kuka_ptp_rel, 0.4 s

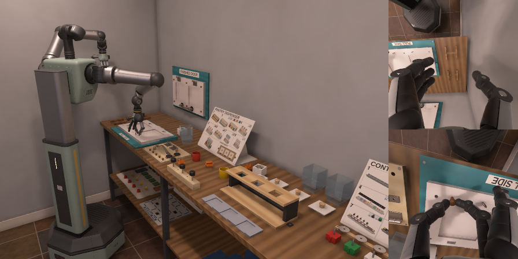R joints 81 77 -112 136 -68 -23 69, 293 -327 907, 0 1 -100, 25 97 2, 8, tips 0 -15 144, 23 82 144, 0 11 146, -23 87 141. L joints 140 18 -133 83 -75 49 13, 577 190 1278, -1 0 -100, 63 77 -1, 76, tips 0 48 145, 23 -46 147, 0 -46 146, -23 -46 147. Torso joints 830. Base. Camera -1395 -1560 1619, 86 40 -32, 42 -91 0

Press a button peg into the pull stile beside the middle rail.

R: PTP_REL {A1 1.61, A2 -18.54, A3 2.08, A4 -5.89, A5 -2.89, A6 3.34, A7 22.38}
R: GRIP(0.0)
L: PTP_REL {A1 0.10, A2 0.07, A3 0.12, A4 0.22, A5 -0.02, A6 -0.07, A7 0.16}
L: GRIP(76.5)
